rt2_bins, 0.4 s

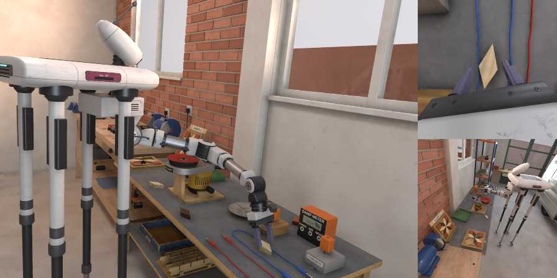R 441 -651 36, -4 -35 -94, -100 7 1, 64. Base. Camera -590 -1231 646, 73 65 -19, 68 -73 9

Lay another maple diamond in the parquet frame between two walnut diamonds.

0 128 128 126 128 128 128 190 128 128 128
